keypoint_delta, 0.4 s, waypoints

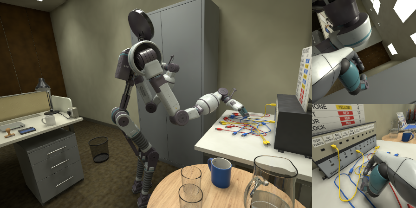R 667 424 1118, 62 77 -12, -16 -2 -99, 0, tips 23 44 135, 27 72 137, 9 56 78. L -4 -25 1620, -24 -18 95, 97 -1 24, 7, tips 24 -39 133, 26 -78 136, 9 -54 93. Base. Camera 1251, -2 24 97, 100 7 0

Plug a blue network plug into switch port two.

R476516482488499572507499565t504523487i504479487m500500500 L500500500496500498505499500t500500500i500500499m500500499
